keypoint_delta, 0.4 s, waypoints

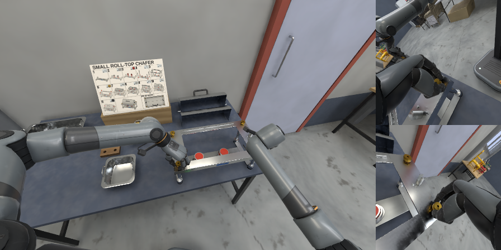R 358 590 423, -1 100 1, 74 0 67, 17, tips 17 31 123, 25 65 124, 6 63 124, -14 43 56. L -46 591 334, -1 100 1, -95 -1 30, 14, tips 19 -33 122, 25 -60 123, 6 -67 124, -14 -42 57. Base. Camera 780, 0 71 70, 100 0 0

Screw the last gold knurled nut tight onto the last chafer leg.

R501500501509500488492500512t500499500i500501500m500501500r500500500 L502501505493500486506500509t500501500i500499500m500499500r500500500 B500500499
